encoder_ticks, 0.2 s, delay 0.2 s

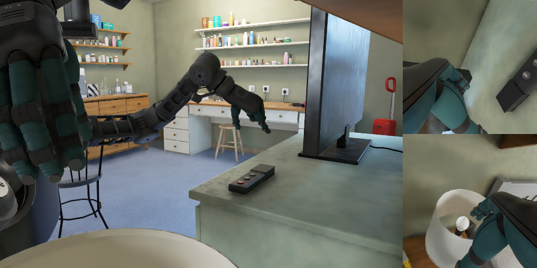R joints 46 136 24 140 -47 114 -50, 189 -321 245, 26 0 -97, 1 -100 0, 96, tips 15 -12 123, 21 106 124, 4 106 125, -13 107 122. L joints 77 44 -48 109 55 -89 -8, 594 202 146, 41 39 -82, -68 73 1, 55, tips 15 2 125, 15 -92 127, 6 -44 74, -10 -40 66. Torso joints 372. Camera 237 -620 308, 23 95 -20, 97 -24 -1
2567,3600,2322,3644,1515,3345,1477,96,15,-12,123,21,106,124,4,106,125,-13,107,122,2927,2544,1497,3288,2674,1032,1955,55,15,2,125,15,-92,127,6,-44,74,-10,-40,66,372

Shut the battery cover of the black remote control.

done
